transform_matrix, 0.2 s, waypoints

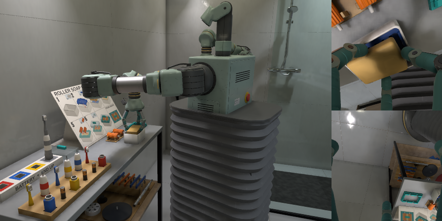R 289 -349 273, 0 0 -100, 0 100 0, 142, tips 0 -82 147, 71 41 147, -71 41 147. L 427 106 68, -2 0 -100, 41 -91 0, 58, tips 0 32 145, 34 -20 147, -33 -20 147. Base. Camera -430 970 475, 59 -77 -26, -79 -61 0
right matrix: -1.000 0.000 -0.002 0.289 0.000 1.000 0.000 -0.349 0.002 0.000 -1.000 0.273; gripper: 0.142; thumb: 0.000 -0.082 0.147; index: 0.071 0.041 0.147; middle: -0.071 0.041 0.147
left matrix: 0.910 0.415 -0.020 0.427 0.415 -0.910 -0.004 0.106 -0.020 -0.005 -1.000 0.068; gripper: 0.058; thumb: 0.000 0.032 0.145; index: 0.034 -0.020 0.147; middle: -0.033 -0.020 0.147
base: 0.000 0.000 0.000

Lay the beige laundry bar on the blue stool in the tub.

right matrix: -1.000 0.000 -0.002 0.289 0.000 1.000 -0.001 -0.349 0.002 -0.001 -1.000 0.273
left matrix: 0.910 0.415 -0.020 0.426 0.415 -0.910 -0.003 0.106 -0.020 -0.005 -1.000 0.069; gripper: 0.062; thumb: 0.000 0.036 0.145; index: 0.036 -0.022 0.147; middle: -0.036 -0.021 0.147
